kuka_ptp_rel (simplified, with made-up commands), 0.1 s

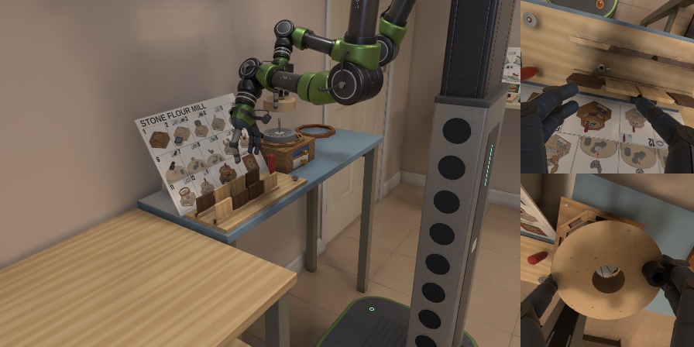R joints -9 15 89 41 -108 86, 540 -84 1046, 5 0 -100, 39 -92 2, 111, tips 0 -63 145, 12 65 147, -12 65 147. L joints -7 -3 97 -39 -102 -81, 434 244 960, 0 0 -100, -12 99 0, 68, tips 0 43 145, 12 -42 147, -12 -42 146. Torso joints 834. Base. Camera -346 1155 1387, 58 -72 -38, -79 -61 -3

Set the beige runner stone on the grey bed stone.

R: PTP_REL {A1 -1.30, A2 -1.89, A3 1.02, A4 -2.11, A5 6.19, A6 6.42}
R: GRIP(96.3)
L: PTP_REL {A1 0.00, A2 0.03, A3 -0.05, A4 0.00, A5 0.01, A6 0.00}
L: GRIP(68.2)
